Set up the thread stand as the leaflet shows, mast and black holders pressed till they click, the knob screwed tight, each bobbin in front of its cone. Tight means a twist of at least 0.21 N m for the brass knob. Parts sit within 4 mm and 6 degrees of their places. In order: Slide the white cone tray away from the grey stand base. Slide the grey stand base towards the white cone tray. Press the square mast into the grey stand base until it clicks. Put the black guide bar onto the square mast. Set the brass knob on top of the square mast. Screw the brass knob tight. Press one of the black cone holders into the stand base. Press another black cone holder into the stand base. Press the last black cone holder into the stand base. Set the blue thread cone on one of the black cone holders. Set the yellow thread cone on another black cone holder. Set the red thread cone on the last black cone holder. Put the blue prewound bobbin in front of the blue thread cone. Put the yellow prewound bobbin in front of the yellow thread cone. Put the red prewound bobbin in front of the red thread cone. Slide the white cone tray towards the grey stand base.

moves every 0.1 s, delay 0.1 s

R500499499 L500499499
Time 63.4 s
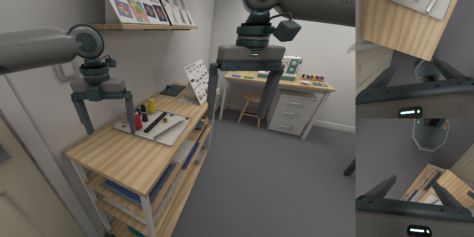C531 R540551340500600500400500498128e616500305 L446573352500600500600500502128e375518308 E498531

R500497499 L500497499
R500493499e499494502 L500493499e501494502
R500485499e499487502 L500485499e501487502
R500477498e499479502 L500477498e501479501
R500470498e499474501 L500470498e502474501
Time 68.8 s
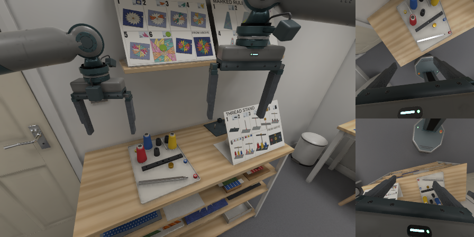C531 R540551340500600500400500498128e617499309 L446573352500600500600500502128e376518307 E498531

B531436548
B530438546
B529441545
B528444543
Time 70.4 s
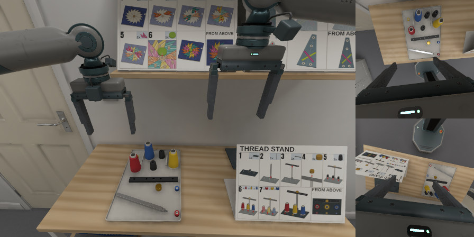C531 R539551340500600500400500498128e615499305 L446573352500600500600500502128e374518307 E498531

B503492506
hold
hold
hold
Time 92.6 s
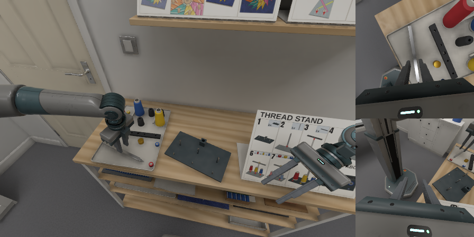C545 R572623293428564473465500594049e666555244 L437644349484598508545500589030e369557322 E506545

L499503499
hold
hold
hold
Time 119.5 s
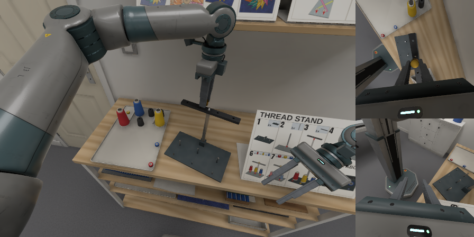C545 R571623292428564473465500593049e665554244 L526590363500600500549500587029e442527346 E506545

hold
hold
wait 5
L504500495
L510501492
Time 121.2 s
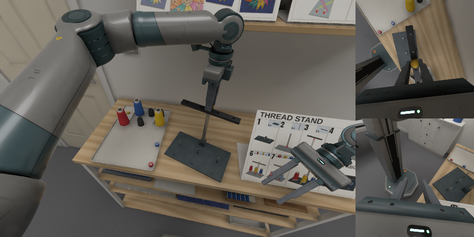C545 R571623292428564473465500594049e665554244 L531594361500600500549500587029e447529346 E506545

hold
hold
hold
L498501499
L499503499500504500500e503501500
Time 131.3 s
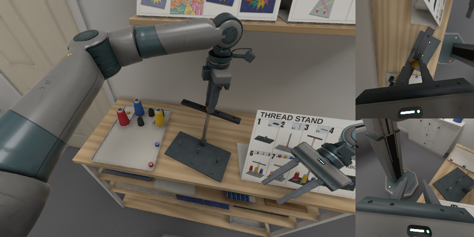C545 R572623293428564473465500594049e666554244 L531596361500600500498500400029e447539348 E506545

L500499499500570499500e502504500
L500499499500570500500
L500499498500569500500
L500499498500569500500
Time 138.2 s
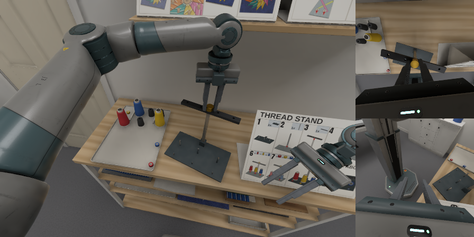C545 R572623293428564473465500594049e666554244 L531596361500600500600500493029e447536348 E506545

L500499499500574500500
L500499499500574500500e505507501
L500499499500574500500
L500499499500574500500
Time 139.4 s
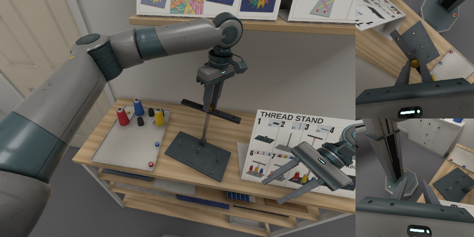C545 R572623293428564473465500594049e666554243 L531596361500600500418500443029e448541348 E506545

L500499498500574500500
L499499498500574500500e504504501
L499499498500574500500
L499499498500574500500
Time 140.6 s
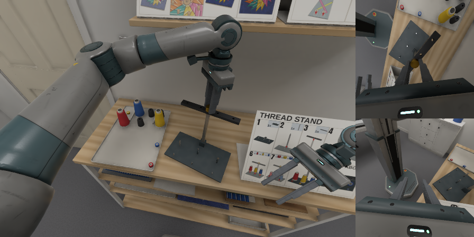C545 R572624292428564473465500594049e665554244 L531597361500600500472500596029e448546349 E506545

L499499499500500500509
hold
hold
L498499499500497500500e501495499
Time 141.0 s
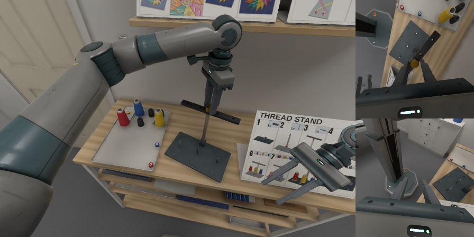C545 R571624293428564473465500594049e665554244 L531597361500600500472500596038e448546349 E506545

L498499499500477500500e501495499
L498499499500455500500
L499498498500438500500
L499498498500430500500
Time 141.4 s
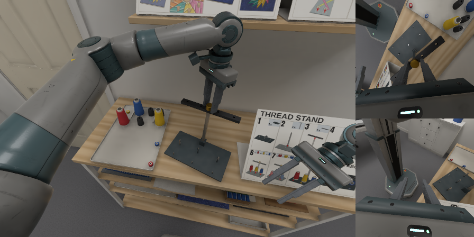C545 R571622293428564473465500594049e665554243 L531595361500600500446500584038e448543349 E506545

L499499499500427500500
L499499499500426500500e502497500
L499499499500426500500
L498499499500426500500
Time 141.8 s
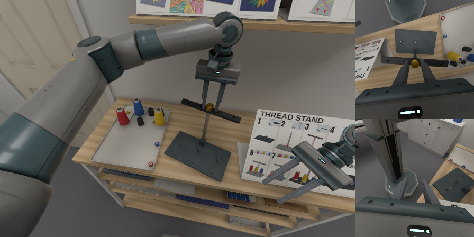C545 R571622293428564473465500594049e665554243 L531596361500600500402500520038e448543349 E506545

L498499499500426500500e502496500
L499499499500426500500
L499499499500426500500
L499499499500426500500e500493499
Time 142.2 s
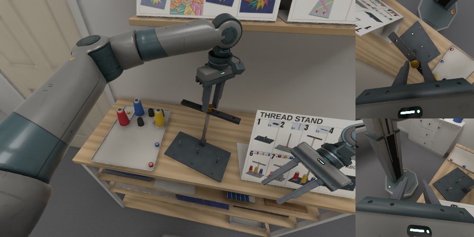C545 R571623292428564473465500594049e665554244 L531597361500600500419500441038e448542349 E506545

L499499499500426500500
L498499499500426500500
L499499498500426500500
L499499499500426500500
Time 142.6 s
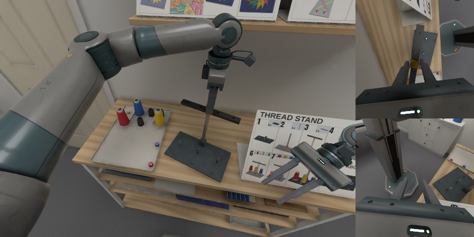C545 R571623293428564473465500594049e665554244 L531596361500600500488500401038e447540348 E506545

L499499499500426500500e502493499
L499499499500426500500
L498499499500426500500
L498499499500426500500
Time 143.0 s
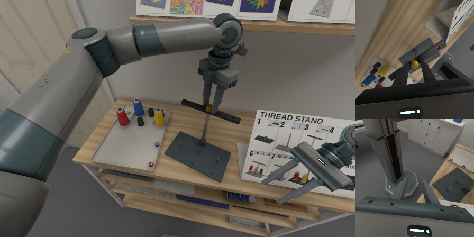C545 R571623293428564473465500594049e665554244 L531596361500600500565500424038e447538348 E506545

L499499499500426500500e503493499
L499499499500426500500
L499499499500427500500
L499499499500427500500e501491498
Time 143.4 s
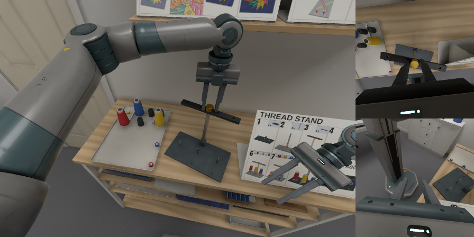C545 R571623293428564473465500594049e665554244 L531597361500600500600500495038e447536348 E506545

L499499499500426499500
L498499499500426500500
L498498499500426500500
L499499499500430500500e503491498
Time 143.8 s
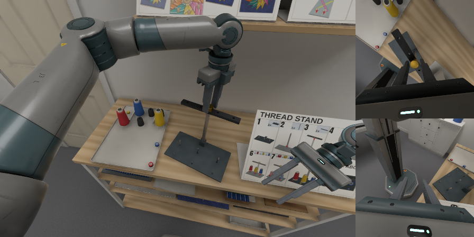C545 R571623293428564473465500594049e665554244 L531596361500600500572500570038e447533347 E506545

L499499498500449500500
L499499498500471500500
hold
L499499499500496499485
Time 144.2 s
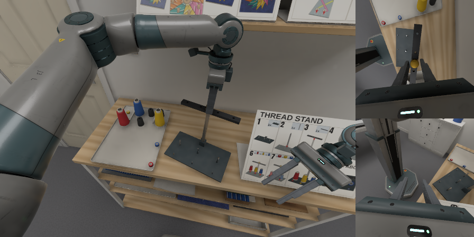C545 R571623293428564473465500594049e665554244 L531596361499600500525500597038e447530347 E506545

hold
hold
hold
L498499499501504500500
L498499499501523500500
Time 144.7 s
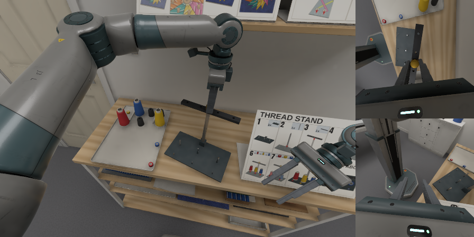C545 R571623293428564473465500594049e665554244 L531596361500600500523500597029e447530347 E506545

L498499499500546500490
L499499499500563500500e503510502
L499499499500570500500
L499499499500573499500
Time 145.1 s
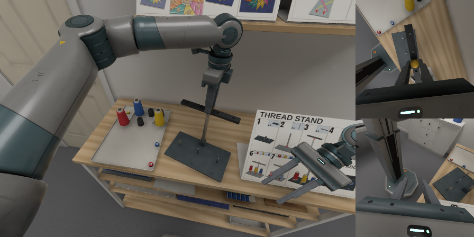C545 R571623293428564473465500594049e665554244 L531596361500600500558500581029e447532347 E506545

L499499500500574499500e501508501
L499499500500574499500
L499499500500574499500
L499499500500574499500
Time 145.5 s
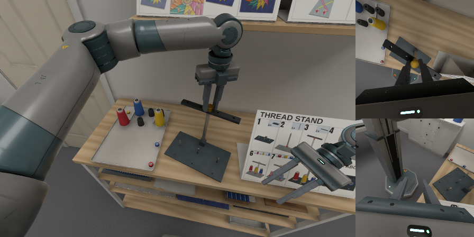C545 R572623293428564473465500594049e665554244 L531596361500600500599500513029e447534348 E506545

L500499500500574499500
L500499500500574499500e501507501
L500499500500574499500
L500499500500574499500
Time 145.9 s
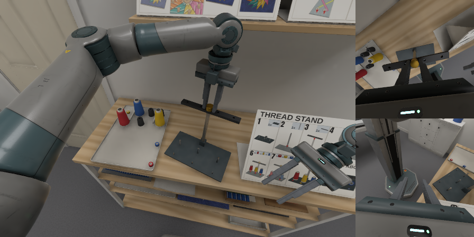C545 R572623293428564473465500594049e666554244 L531596361499600500577500436029e447537348 E506545

L500499499500574499500
L500499499500574499500
L500499499500574499500e503507501
L501499499499574499500
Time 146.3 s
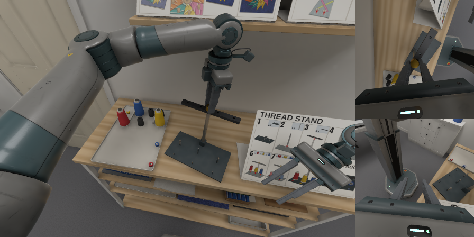C545 R572623293428564473465500594049e666554244 L531596361499600500506500400029e448540348 E506545

L500499499499574499500
L500499498499574499500e501504500
L500499498499574500500
L500499498500575500500
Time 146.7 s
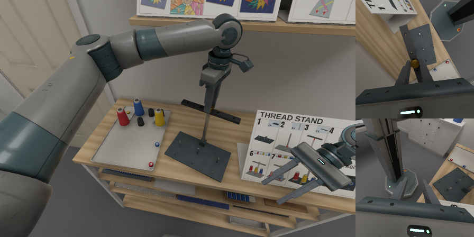C545 R572623293428564473465500594049e666554244 L531596361500600500431500428029e448541348 E506545

L500499498500575500500
L500499498500575500500e503504500
L500499498499574500500
L499499498499574500500
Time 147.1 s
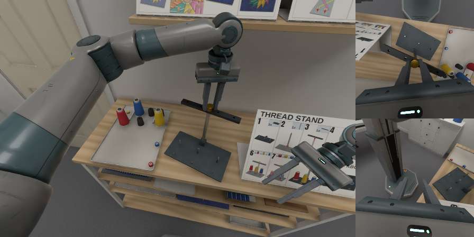C545 R572622292428564473465500594049e666554243 L531596361500600500400500502029e448542348 E506545

L499499498500574500500
L499499498500574500500e502503500
L499499498500570500500
L499499498500551500500
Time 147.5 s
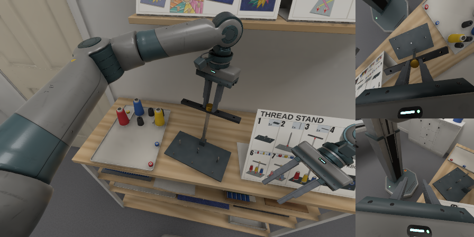C545 R572622292428564473465500594049e665554243 L531596361500600500433500575029e448543349 E506545

L499499499500529500500
L499499499500512500500
hold
hold
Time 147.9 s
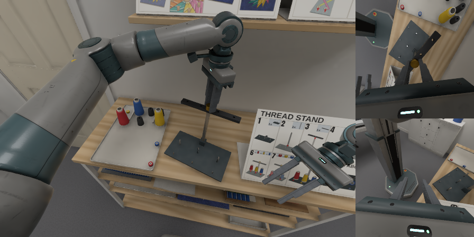C545 R571622292428564473465500594049e665554243 L531595361500600500471500596029e448543349 E506545

hold
hold
L498499499500500500510
L498499499500500500509
hold
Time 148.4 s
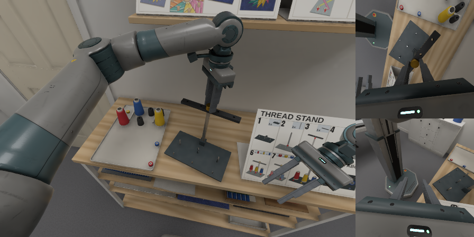C545 R571622293428564473465500594049e665554243 L531595361500600500473500596039e448543349 E506545

hold
L499499499500488500500
L499499499500466500500
L499499498500446500500
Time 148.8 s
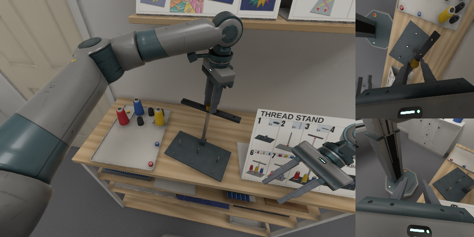C545 R571622293428564473465500594049e665554243 L531595361500600500471500596038e448543349 E506545

L499499498500434500500e502498500
L499499498500429500500
L499499499500427500500
L498499499500427500500e500494499
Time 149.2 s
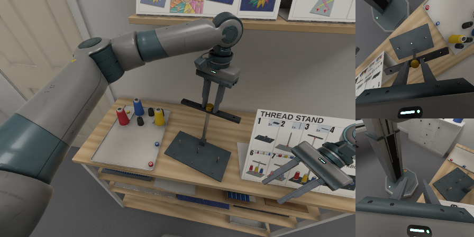C545 R571622293428564473465500594049e665554243 L531596361500600500419500559038e448543349 E506545

L498499499500427500500
L498499499501427500500
L499498499501427500500
L499499499500427500500
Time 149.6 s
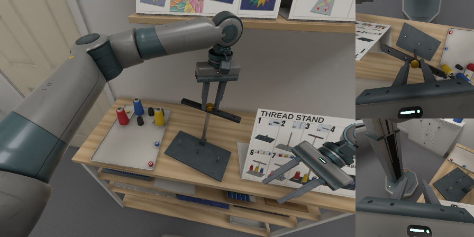C545 R572622293428564473465500594049e665554243 L531595361500600500402500481038e447541348 E506545

L499499499500427500500e501494499
L499499499500426500500
L499499499500426500500
L499499499500427500500
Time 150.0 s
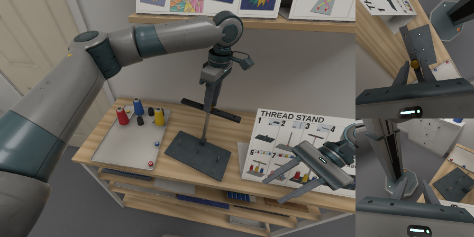C545 R572621292428564473465500594049e665554243 L531595361500600500446500416038e447539348 E506545

L499499499500427500500e501493499
L498499499500427500500
L498499499500427500500
L498499499500439500500
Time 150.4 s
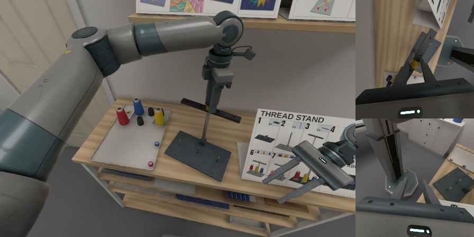C545 R571622293428564473465500594049e665554243 L531595361500600500514500401038e447537348 E506545

L499499499500460500500
hold
hold
L499499499500499500485
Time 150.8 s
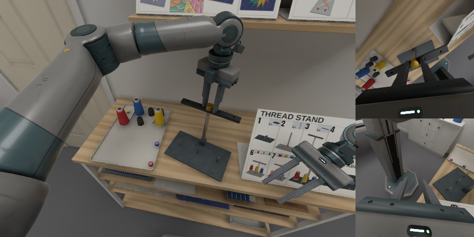C545 R571622293428564473465500594049e665554243 L531595361500600500571500429038e447536348 E506545

hold
hold
hold
L499499498500511499500
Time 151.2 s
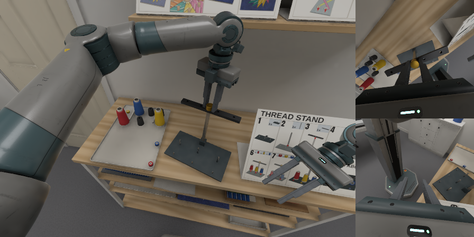C545 R572622292428564473465500594049e666554243 L531595361500600500572500430029e447536348 E506545

L499499499500532499500
L499499499500551499490e503505501
L499499499500562500500
L499499498500566500500
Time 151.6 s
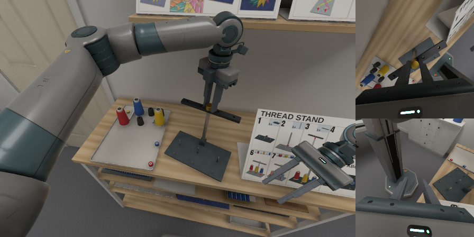C545 R572622292428564473465500594049e665554243 L531595361500600500551500414029e447537348 E506545

L499499499500568500500e503507501
L499499499500569500500
L499499499500569500500
L499499499500569500500e501504500
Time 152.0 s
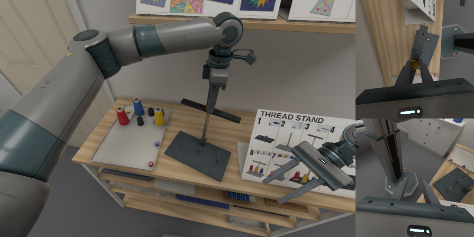C545 R571622292428564473465500594049e665554243 L531596361500600500488500401029e447539348 E506545

L499499499499569500500
L499499499499569500500
L499499499500568500500
L499499499500568500500
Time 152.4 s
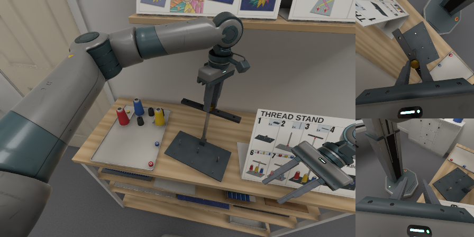C545 R572622293428564473465500594049e666554243 L531596361500600500417500444029e448540348 E506545

L499499499500568500500e502503500
L499498499500569500500
L499498499500569500500
L499498499500558500500
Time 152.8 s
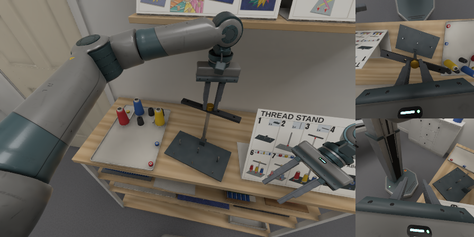C545 R572622293428564473465500594049e666554243 L531595361500600500401500517029e448542349 E506545

L499499499500538500504
L500499500500519500492
hold
hold
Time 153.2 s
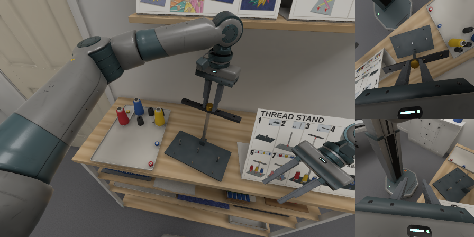C545 R572621293428564473465500594049e666554243 L531595361500600500421500561029e448543349 E506545

hold
hold
hold
L500499499500501500513
hold
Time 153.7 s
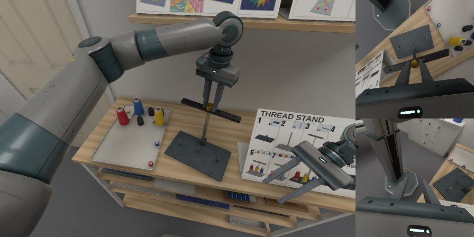C545 R572622293428564473465500594049e666554243 L531595361499600500422500563029e448543349 E506545

hold
hold
hold
hold
hold
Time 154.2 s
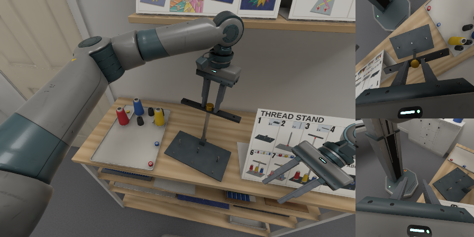C545 R571622293428564473465500594049e665554243 L531595361499600500423500563042e448543349 E506545

hold
hold
L498498499
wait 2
L489496488
L479494478500499499500
L464496472500494499500
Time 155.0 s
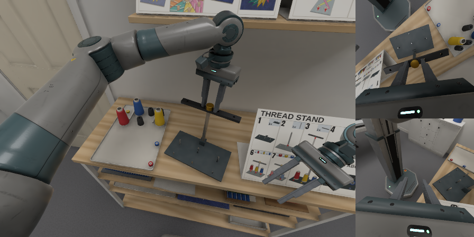C545 R571622292428564473465500594049e665554243 L530595360499600500423500563042e448543349 E506545

L453502472498488499500e453502500
L445509477497482500500e446507498
Re500499502 L443514482496479500500
L444517488495477501500
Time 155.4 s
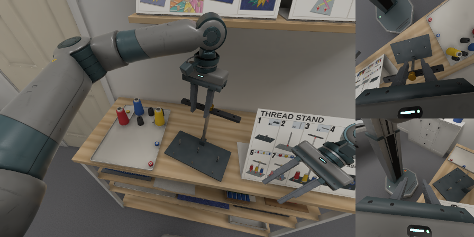C545 R571621293428564473465500594049e666554243 L518595352501600499417501555042e434543349 E506545

L447518492495476500500
L451519497495476500500
L456519502496476500500
L461519508496476501500
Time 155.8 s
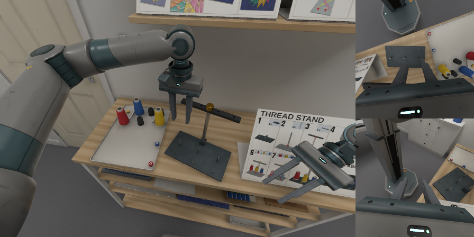C545 R572622293428564473465500594049e666554243 L501601349502600495405503532042e416548347 E506545

L465520513496476501500
L470519521496476500500
L473520528496476500503
L476519537496476500500
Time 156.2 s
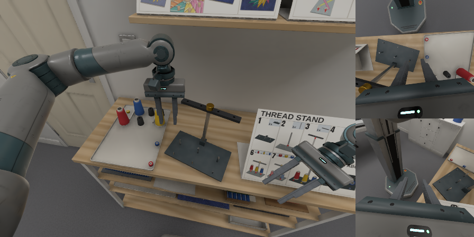C545 R572622293428564473465500594049e666554243 L490607353503600491400504505042e405553343 E506545

L478519545496476500500
L481518554497476500500
L483518560498477500503
L485517565498478500500e516506506
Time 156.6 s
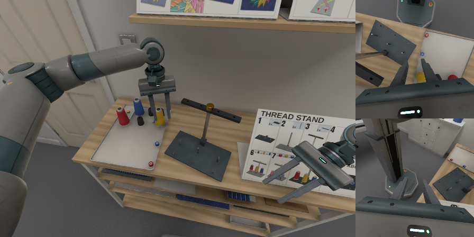C545 R572622293428564473465500594049e666554243 L483614367507599487402504478045e401557342 E506545

L487516567498480500500e523504508
L488515568498481500500e530501510
L489516568499481500504
L490520566499480500500
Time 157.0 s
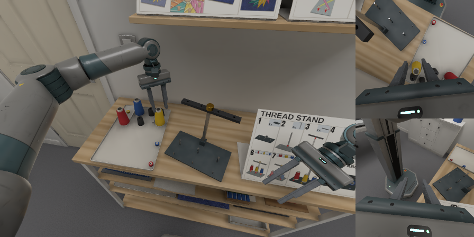C545 R572622292428564473465500594049e666554243 L479620388510598485410502456048e407559344 E506545

L491525562499480500500
L493533548499481500500
L495537533499484500500
L497534518500488500500
